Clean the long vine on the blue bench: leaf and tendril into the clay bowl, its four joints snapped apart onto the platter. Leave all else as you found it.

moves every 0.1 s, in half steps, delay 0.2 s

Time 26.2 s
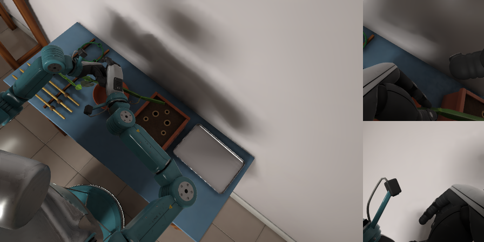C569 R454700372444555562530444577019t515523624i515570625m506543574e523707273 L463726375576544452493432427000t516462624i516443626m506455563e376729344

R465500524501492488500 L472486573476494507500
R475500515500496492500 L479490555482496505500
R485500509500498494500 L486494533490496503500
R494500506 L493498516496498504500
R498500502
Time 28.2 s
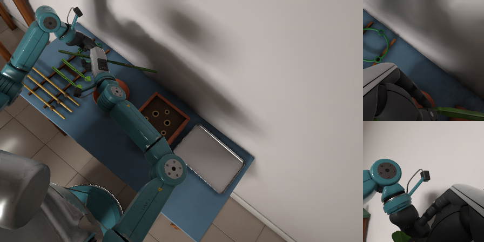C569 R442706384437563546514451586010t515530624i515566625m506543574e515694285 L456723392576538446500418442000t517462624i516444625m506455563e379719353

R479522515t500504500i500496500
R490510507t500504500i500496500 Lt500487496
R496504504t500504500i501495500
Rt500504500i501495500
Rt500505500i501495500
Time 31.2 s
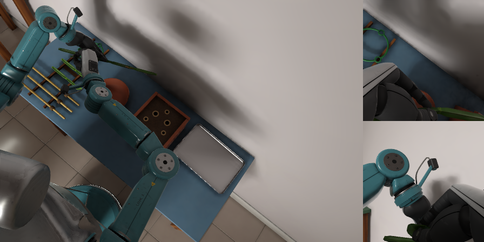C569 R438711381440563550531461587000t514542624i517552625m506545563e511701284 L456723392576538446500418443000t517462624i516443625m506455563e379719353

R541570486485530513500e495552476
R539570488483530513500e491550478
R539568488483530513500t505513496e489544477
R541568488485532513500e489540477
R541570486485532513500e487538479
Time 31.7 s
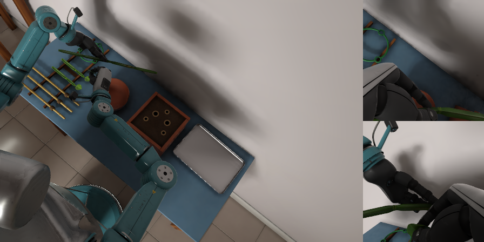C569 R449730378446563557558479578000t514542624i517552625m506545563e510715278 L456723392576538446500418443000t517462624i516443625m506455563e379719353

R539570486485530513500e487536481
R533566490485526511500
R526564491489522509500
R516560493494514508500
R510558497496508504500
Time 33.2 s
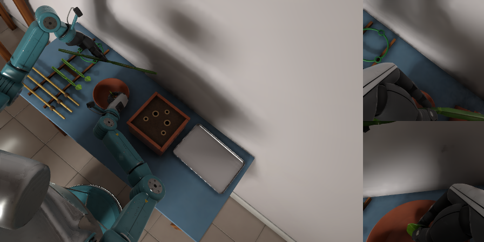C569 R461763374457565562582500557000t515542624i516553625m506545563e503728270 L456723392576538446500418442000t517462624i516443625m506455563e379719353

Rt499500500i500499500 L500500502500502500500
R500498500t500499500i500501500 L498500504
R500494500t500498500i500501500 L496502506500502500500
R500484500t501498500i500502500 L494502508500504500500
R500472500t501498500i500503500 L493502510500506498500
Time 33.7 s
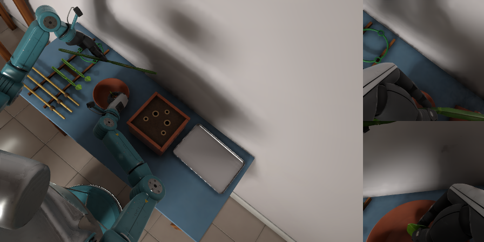C569 R461763374457565562582500557000t514540625i516554626m506545563e503728270 L456723392575538446499418443000t517462624i516443625m506455563e379718353

R502456500502498498500t501491500i499509500m500499504 L493504512500506498500
R504442500504496498500t501486500i499514500e524480507 L493504512500506500500
R512428501506492494500t500486500i499513500m500499508e536470506 L491502514498506500500
R518422499509486490500e544466502 L491502516498506500500
R524416499511478487500e554460497 L489504515500508498500
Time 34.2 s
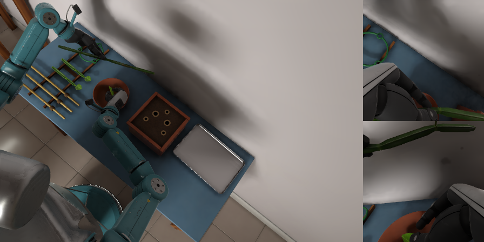C569 R462750374456565562580497560013t515527625i516567625m506543567e508724272 L454724395572537441495418443000t517462624i516443625m506455563e380716354

R528412499515474485500t500498500m500500502e560454493 L489506515500508498500
R532408500517472483500m500500502e561448491 L491504516500508500500
R532410500517472481500m500500502e559444489 L491504514500508500500
R532410500517472483500m500500502e557438487 L491504514500506500500
R532410500517472483500 L491504514500506500500
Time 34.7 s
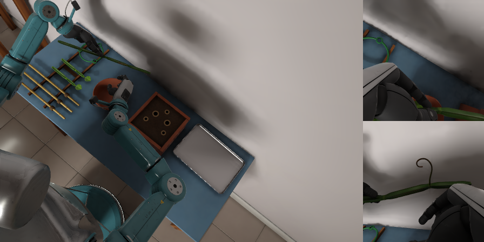C569 R470727374452563560563477574019t515523624i515571626m506543573e523711270 L451725399568536436490418444000t517462624i516443625m506455563e381712357

R534410500517470483500 L493502512500506498500
R532412500517472483500 L493502510
R530420500515476485500e537424486 L495502510500504500500
R524432499513478487500 L496502508
R518450501509484490500 L498502504500502500500
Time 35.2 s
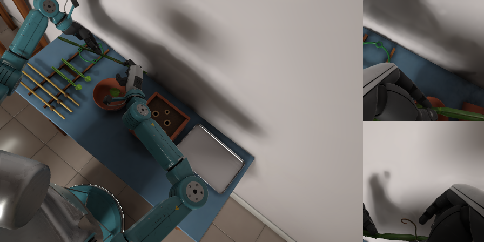C569 R478704374447563557538458582019t515523624i515571626m506543574e535693266 L449725402565535433487418445000t517462624i516443625m506455563e382708358

R512470501506490494500 L498500502500502500500
R506486500 L500500502
R502496500
L500500500
hold
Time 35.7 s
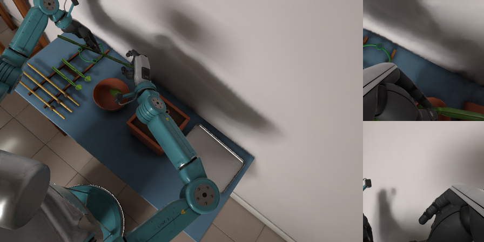C569 R480696374445562556529452583019t515523624i515571626m506543574e538685265 L449726403564535432486418445000t517462624i516443625m506455563e382707359

Lt500487495i502512496
Rt500502500i500499500
R496510502502500500500t500506500i500495500
R488524503506500502500
R477538513510500503500t500505500i500495500
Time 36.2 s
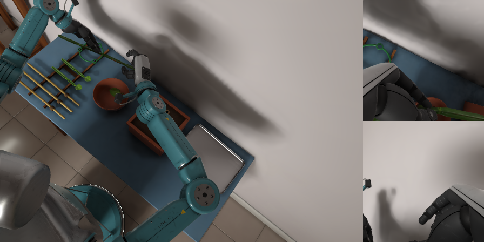C569 R480697374445562556529451582016t515525624i515570626m506543574e537686265 L449726403564535432486418445000t516461624i516442626m506455563e382707359

R467550526510500503500t500505500i500494500
R464548532508500502500t500504500i500494500
R468536530t500504500i500494500
R479522523t500505500i501494500
R487510513t500505500i501494500
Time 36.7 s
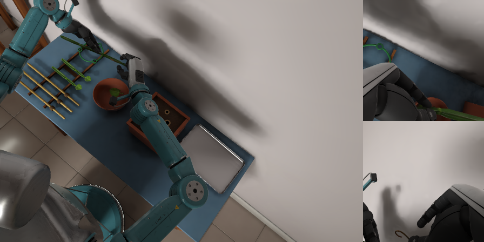C569 R473707379444557560530447579006t515532625i516562626m506543574e529701270 L449726403564535432486418445000t516461624i516442626m506455563e382707359

R496504504t500505500i501494500
R500502500t500505500i501494500
Rt500505500i500495500
Rt500505500
Rt500504498i500495498
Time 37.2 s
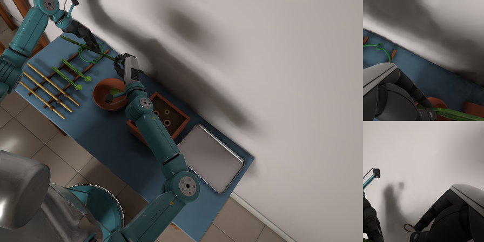C569 R471709382444557560530447579000t515538625i517554626m506543574e527703271 L449726403564535432486418445000t516461624i516442626m506455563e382707359

Rt501509496i502491496m500500498 Lt502489496i502514495
Rt501514494i502487495m500500497
Rt502515494i502490496m500500497
Ri501493497m500500497
Rt503514495m500500497
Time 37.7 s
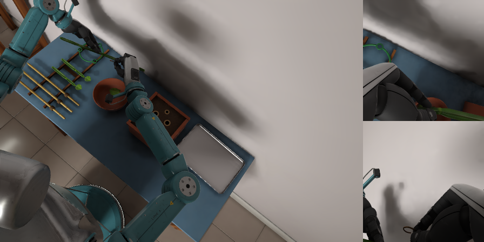C569 R471709382444557560530447579000t514538624i517547624m506543572e527703271 L449726403564535432486418445000t516461624i516443626m506455563e382707359

Rm500500497
hold
Rm500500497
R502498498
R504496496
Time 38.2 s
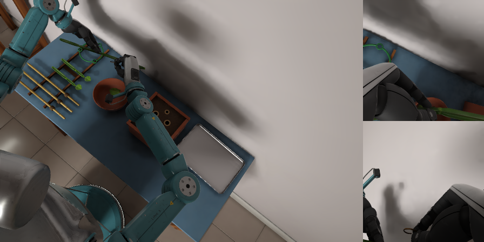C569 R471709382444557560530447579000t514539624i517547624m506543566e527703271 L449726403564535432486418445000t516462624i516443626m506455563e382707359

R508492492t504514495m500501498
R515488487
R519486483
R521482479t504510497i500500499m500501498
R523480477t503506498i499503501m500501499e525478479
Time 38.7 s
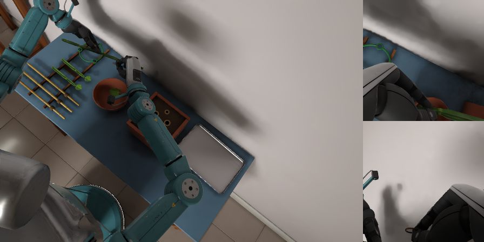C569 R474707379444557560530447579000t514540624i518545623m506544564e530701269 L449726403564535432486418445000t516462624i516443626m506455563e382707359

R523480477e525476479
R523480477t500504499i500501500m500500501 Lt504488496
R525480475t500506499i501496498m500499502 Lt502487496i502512496
R525482475
R523484473498502502500
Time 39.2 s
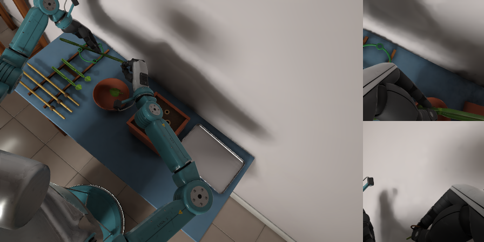C569 R480701373444557560530447579000t515540624i517547624m506545564e537696263 L449726403564535432486418445000t517462624i516443626m506455563e382707359

R513500477494508506500t502509498
R499522486489514509500i500496499
R482550497485518513500
R468570508483522515500t502504499i499504501e463560522 Lt500489496i502514495
R459582514481526517500t502509498i501494498m500500501e450564529
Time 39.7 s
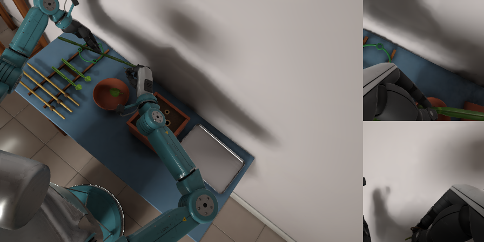C569 R482705369446558561541454579000t513541625i517547624m506544565e537700260 L449726403564535432486418445000t518461624i516443626m506455563e382707359

R457586516479528517500i501495498m500500502e442564531
R457586514479528517500t503509497m500500501e438562529
R457586514479528517500t503509497i502492497m500500499e434556527
R459586514479526517500t503510497i501492497m500501498e431550524
R457586514481526517500m500501498e429544524
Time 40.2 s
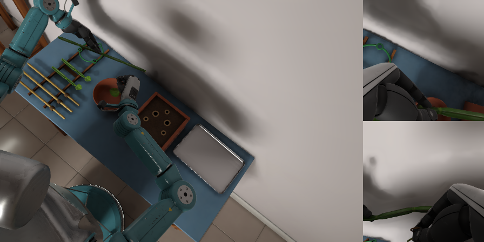C569 R470729373452562562567480572000t512541625i518547624m506544566e522716267 L449726403564535432486418445000t517462624i516443626m506455563e382707359

R461586514481526517500t504512497m500501498e431538522
R465582512483524515500i501492497e435532519
R474574509487518511500t504513496
R482568505492510506500i502491496
R492560504496504504500t505514496i502490496
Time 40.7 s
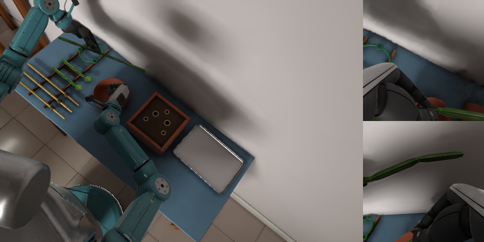C569 R461751376456565562581499558000t511540625i517547624m506545563e505726272 L449726403564535432486418445000t517462624i516443626m506455563e382707359

R496550500498502502500
R500538500t504503499i499502500m500499501
R500526500t505513495i501489495
R500516500t505514495e500500500
Rm500500501
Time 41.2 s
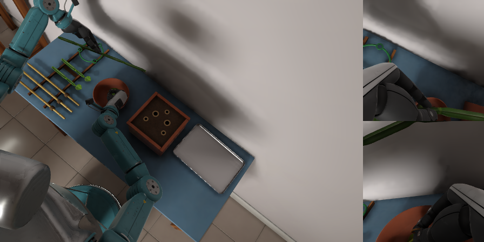C569 R461761376456565562582501557000t511540625i518547624m506544564e500730270 L449726403564535432486418445000t517462624i516443626m506455563e382707359

Rt506516495m500501500
Rm500501499
hold
Rt505512497i500493497
Rt502504499i500498499
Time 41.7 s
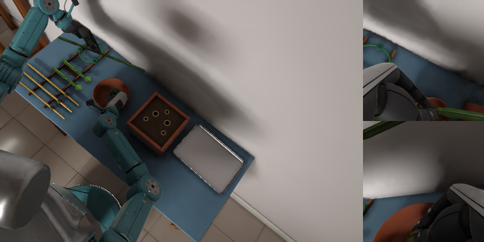C569 R460762376456565562582501557000t511541625i520545623m506545563e500729270 L449726403564535432486418445000t517462624i516443626m506455563e382707359

Rt500499500i500501500m500500501
Rt500499500i500501501
Rt500499499i500503501
Rt501498499i500504501
Rt502494500i498511502m500499504 Lt499488496
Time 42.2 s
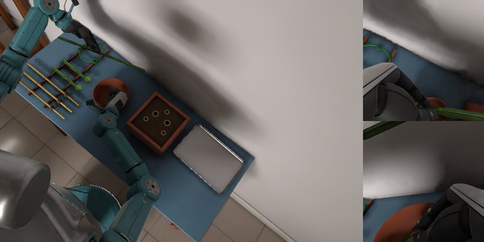C569 R460762376456565562582501557000t510539625i520545624m506545564e500729270 L449726403564535432486418445000t517462624i516443626m506455563e382707359

Rt503489500i497516502m500499505
Rt503488500i497518501m500500506
Rt503492500i498512500m500500505
Rt502497500i498506500m500500502
Rm500500502
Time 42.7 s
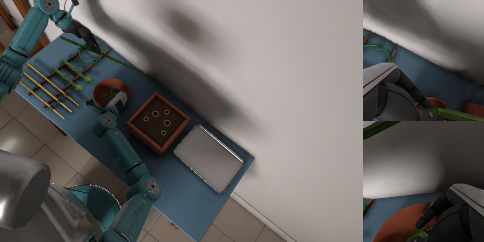C569 R460762376456565562582501557014t514526624i517566626m506544571e500729270 L449726403564535432486418445000t515462624i516443626m506455563e382707359

Rm500500502
hold
hold
Rm500499501
Rt500499500i500501500
